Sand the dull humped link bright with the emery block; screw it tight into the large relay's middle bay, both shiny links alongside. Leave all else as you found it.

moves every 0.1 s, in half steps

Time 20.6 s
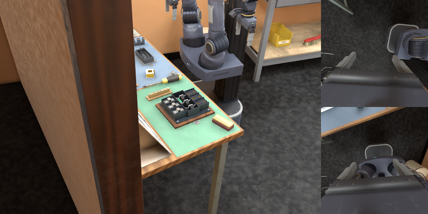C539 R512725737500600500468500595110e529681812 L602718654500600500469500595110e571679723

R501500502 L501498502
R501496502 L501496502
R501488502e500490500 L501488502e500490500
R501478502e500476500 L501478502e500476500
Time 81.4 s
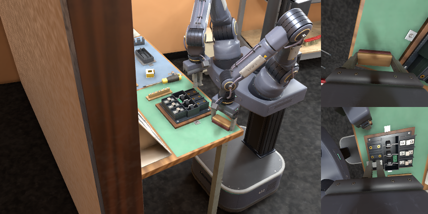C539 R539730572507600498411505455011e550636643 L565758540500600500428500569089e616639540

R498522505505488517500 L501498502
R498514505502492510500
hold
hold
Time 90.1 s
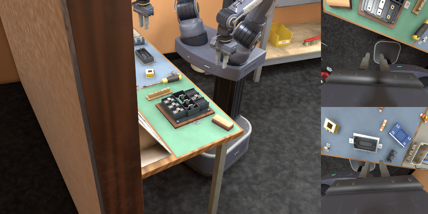C539 R473720691500600500429500570028e512632752 L566720600500600500429500570028e626631640

B491437529
B491438529
B492444526
B493449524
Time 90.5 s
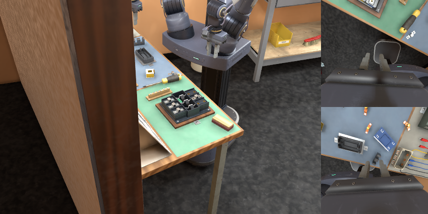C539 R457720703500600500423500564028e492632767 L558719620500600500423500564028e614631666

B494455521
B494461518
B495468515
B496476511
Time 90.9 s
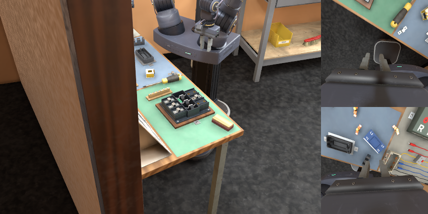C539 R447720710500600500419500559028e477632776 L552719633500600500419500559028e606631682

B497484507
B499491504
hold
hold
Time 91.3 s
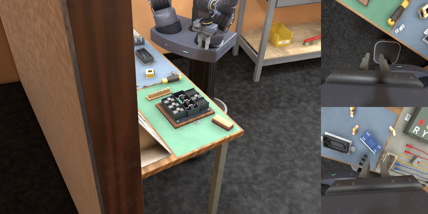C539 R444720712500600500418500558028e473632778 L550719637500600500418500558028e603631686

hold
hold
hold
R488500503500502500500 L496500501500504500500
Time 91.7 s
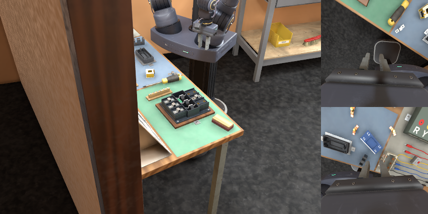C539 R444720712500600500419500558028e473632778 L550720636500600500419500558028e603631686

R473502502499504503500 L493502503500510500500
R448504503497508503500 L486502501500520500500
R424504504496514506500 L480504504500528500500
R408508506496518506500 L475504503500532500500
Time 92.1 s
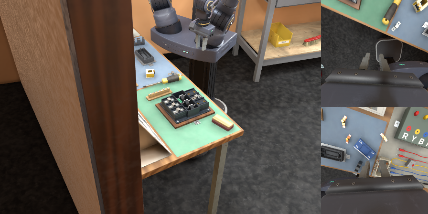C539 R430721712497600498424499565028e473631774 L546721637500600500430500571028e602632683

R401508505495522509500 L475504503500534500500
R399508505493524509500 L477504502498536501500
R397508506491526510500 L480504504498536501500
R395508507491526510500 L480504504500536500500
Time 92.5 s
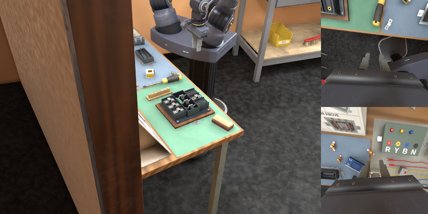C539 R407723713490599494437498578028e469631763 L541722637500600500452500588028e600632680

R394506505491526510500 L480504504500538500500
R399506505491526510500 L482504503501536502500
R395506507489526511500 L484502502501536502500
R399508505488524509500 L484504502500536500500
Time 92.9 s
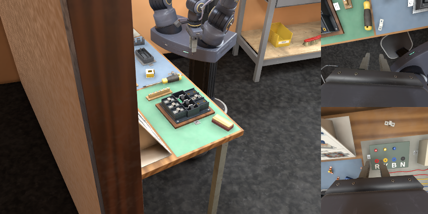C539 R384725714482598490454501589028e461635751 L537723637500600500478500598028e597632677

R396508504490524508500 L482504503500536500500
R396508504491520506500 L482502503500536500500
R399508505491516506500 L484502504500536500500
R399514505493512505500 L484504504500536500500
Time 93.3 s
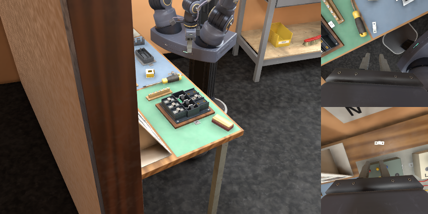C539 R361727715477596487467505594028e448644743 L533724638500600500506500600028e595633673

R407522504 L484504502500536500500
R431542504 L484504502500538500500
R460556503 L484502502500536500500
R484546502 L486502503499534503500
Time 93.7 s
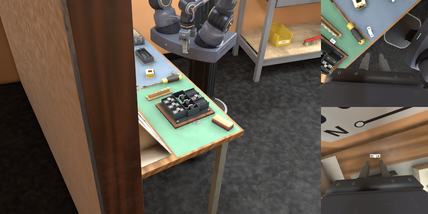C539 R348737716477596487468505594028e436657739 L528725638500600500533500594028e593634670

R496530501 L486504503501536502500
R504514499 L486504501500536500500
L485504500500536500500
L484504502500536500500
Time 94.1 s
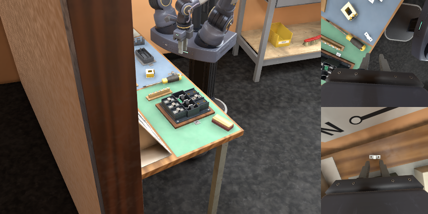C539 R347741716476596487468505594028e434658738 L525726638500600501558499581028e590635667

L484504502498536501500
L482506503498536501500
L484506502500536500500
L484506502500536500500
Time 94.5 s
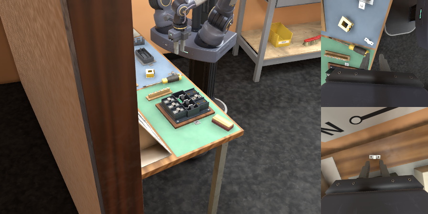C539 R347740716476596487468505594028e434658738 L520727639501600500579500562028e588636664

L484508502501536502500
L482508503501536502500
L482510503500536500500
L482514503500536500500
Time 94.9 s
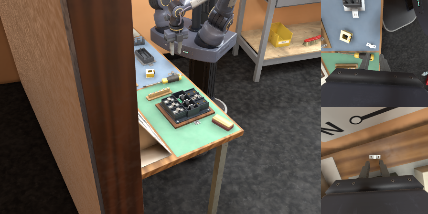C539 R347740716476596487468505594028e434658738 L516729639500600500593500538028e585638660

L484518502500536500500
L487528501500532500500
L492538501500524500500
L498538501499512503500
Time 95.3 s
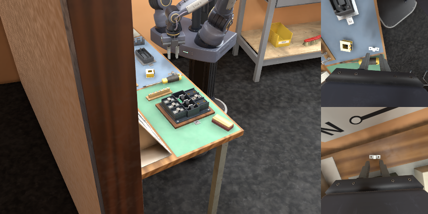C539 R347740716476596487468505594028e434658738 L513736639501600500598499517028e581641655

L501530502
L503514501500500500500
L503504501
hold
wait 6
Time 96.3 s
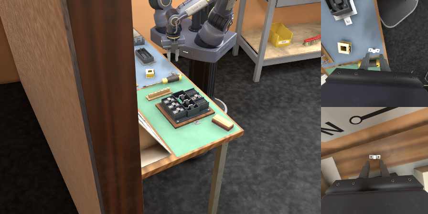C539 R347740716476596487468505594028e434658738 L513739639500600500599500517028e579642653

R499504498501502497500 L503512497
R497512497502504495500 L503526492
R491524495507506491500 L503544490
R489530494509508486500 L502556488
